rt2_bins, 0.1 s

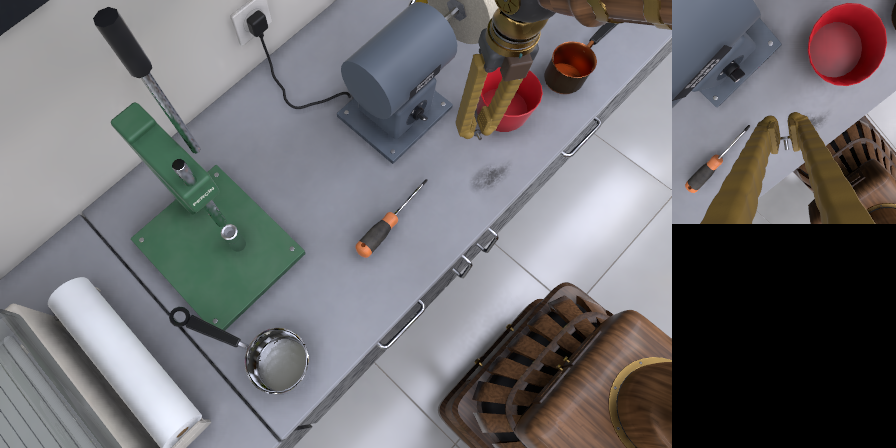R 624 -62 147, 1 2 -100, -57 -82 -2, 12. Camera 425 416 968, 28 -20 -94, -70 -71 -5

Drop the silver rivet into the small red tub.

0 131 110 126 128 128 128 236
